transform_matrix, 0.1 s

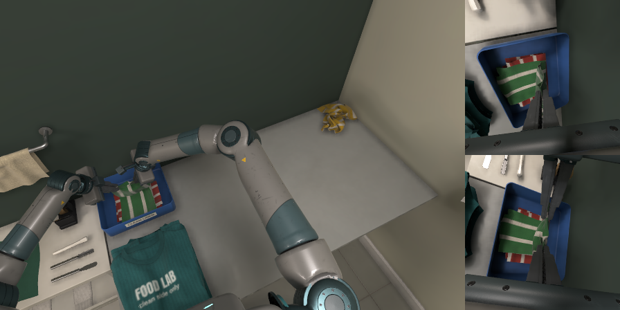R 785 77 175, 35 32 -88, 93 -1 37, 3. L 785 168 174, 34 -33 -88, 93 -1 36, 4. Base. Camera 54 -48 1119, 56 -23 -79, -42 -91 -4
right matrix: -0.114 0.931 0.348 0.785 0.946 -0.005 0.324 0.077 0.304 0.366 -0.880 0.175; gripper: 0.003
left matrix: 0.125 0.932 0.340 0.785 0.943 -0.005 -0.334 0.168 -0.309 0.362 -0.879 0.174; gripper: 0.004
base: 0.000 0.000 0.000

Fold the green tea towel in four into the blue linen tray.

right matrix: -0.127 0.914 0.385 0.814 0.946 -0.005 0.324 0.077 0.298 0.405 -0.864 0.191; gripper: 0.000
left matrix: 0.138 0.916 0.377 0.814 0.945 -0.008 -0.327 0.168 -0.296 0.402 -0.867 0.191; gripper: 0.000
